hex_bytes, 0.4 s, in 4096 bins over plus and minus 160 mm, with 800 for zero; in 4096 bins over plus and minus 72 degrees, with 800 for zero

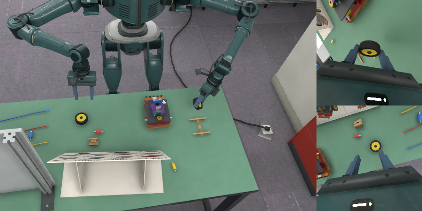R -226 1036 721, 2 95 -32, -100 0 -7, 55. L 303 1108 771, -36 87 -35, 54 50 68, 58. Base. Camera 1194, 8 83 56, 100 -9 0

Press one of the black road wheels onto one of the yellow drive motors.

80080080080080080080791F5D3AE2819ABE3B690B800800800
